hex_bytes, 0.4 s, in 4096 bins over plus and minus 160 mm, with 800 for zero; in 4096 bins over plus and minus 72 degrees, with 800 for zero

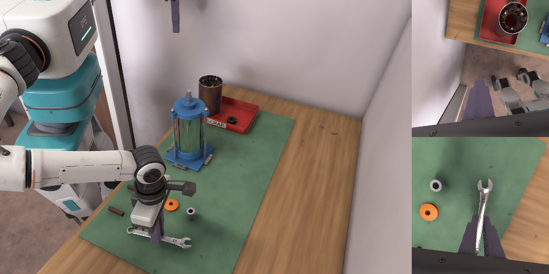R -106 689 413, 0 100 0, -23 0 -97, 12. L -104 435 1139, 0 100 0, -9 0 -100, 0. Base. Camera 737, 2 65 76, 100 -2 0

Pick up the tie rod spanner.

8B76736AC7FC802639FFF800800800800800800FFF800800800
